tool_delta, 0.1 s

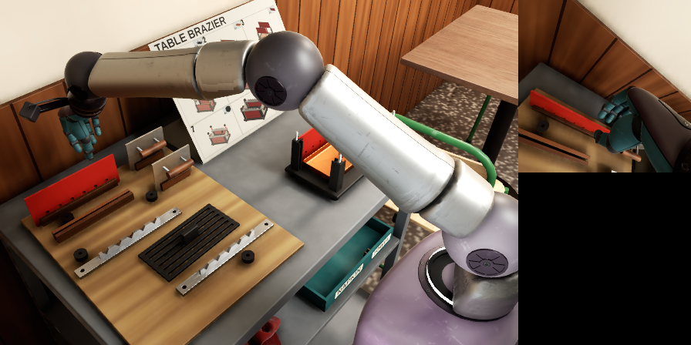R -355 592 760, 3 100 -1, -66 3 75, 21, tips 15 29 124, 21 65 126, 4 65 126, -12 65 121, -28 67 109. Base. Camera 738, 0 65 76, 100 0 0

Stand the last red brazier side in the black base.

R533518524499500493501t500500500i500500499m500500500r500500500l500500500
